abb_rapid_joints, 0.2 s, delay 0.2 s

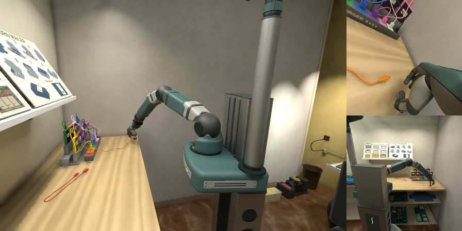R joints 55 64 64 12 -14, 491 -609 32, -9 -13 -99, 72 -70 3, 11, tips 17 28 107, 17 65 108, 7 44 74. Torso joints 650. Base. Camera 251 696 501, -6 -98 -20, -100 6 3
MoveAbsJ [55.2,64.5,63.5,12.5,-13.9], vmax, fine, tool0;
g_MoveTo 11.2;
Set_thumb [17.4,28.4,106.7];
Set_index [17.4,65.4,108.0];
Set_middle [6.6,43.9,74.1];
Set_torso [649.6];
Set_base [0.0,0.0,0.0];

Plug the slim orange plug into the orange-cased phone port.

MoveAbsJ [53.1,62.9,68.3,4.8,-32.1], vmax, fine, tool0;
g_MoveTo 2.7;
Set_thumb [17.5,33.3,106.7];
Set_index [18.2,56.6,108.1];
Set_middle [6.6,44.0,74.3];
